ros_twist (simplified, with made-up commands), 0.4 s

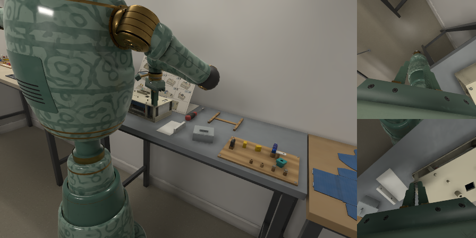R 331 -93 965, 0 0 -100, 37 93 0, 9. L 254 387 1023, 0 0 -100, 61 -79 0, 38. Base. Camera -461 -666 1332, 80 43 -42, 50 -86 7

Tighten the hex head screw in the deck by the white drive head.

right_twist: {linear: {x: 0.000, y: 0.000, z: 0.000}, angular: {x: 0.00, y: 0.00, z: -2.18}}
right_gripper: {position: 0.000}
left_twist: {linear: {x: 0.000, y: 0.000, z: 0.000}, angular: {x: 0.00, y: 0.00, z: 0.00}}
left_gripper: {position: 0.038}
cmd_vel: {linear: {x: 0.000, y: 0.000}, angular: {z: 0.000}}
